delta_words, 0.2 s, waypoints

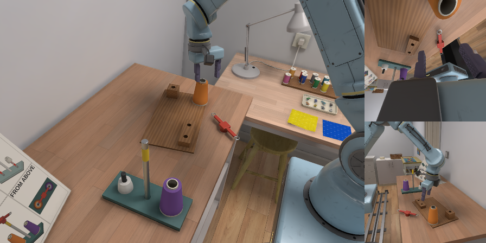R 78 439 727, 8 98 -17, 90 0 44, 61. Camera 587, 4 65 76, 100 -6 0

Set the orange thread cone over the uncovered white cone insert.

R left 2 down 14 away 38 tipnear 2 tipright 1
